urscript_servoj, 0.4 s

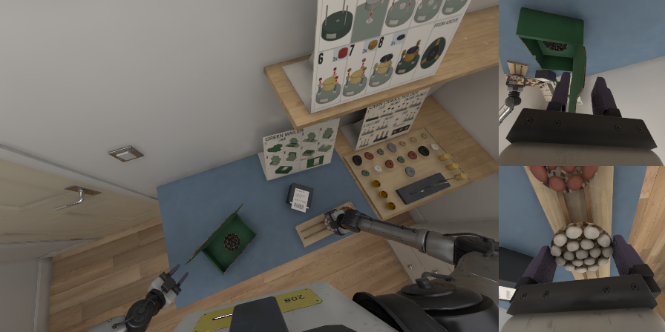R joints -8 64 -58 94 35 -38 -55, 167 -443 72, 0 0 -100, -98 -19 0, 89. L joints -9 74 -81 122 -58 -30 82, 114 292 201, 45 -44 -78, 77 63 9, 36. Torso joints 751. Base. Head -12 69. Camera 215 -11 975, 35 -7 -93, -20 -98 0
servoj([-0.1400, 1.1093, -1.0108, 1.6379, 0.6162, -0.6551, -0.9602]) # right
rq_move(14) # right
servoj([-0.1506, 1.2956, -1.4054, 2.1264, -1.0052, -0.5192, 1.4262]) # left
rq_move(157) # left
set_torso([0.751])
set_base([0.000, 0.000, 0.0000])
set_head([-0.2009, 1.2002])

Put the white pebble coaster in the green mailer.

servoj([-0.1670, 1.1025, -0.9771, 1.9031, 0.4732, -0.8894, -0.7684]) # right
rq_move(49) # right
set_base([0.000, 0.000, -0.0005])
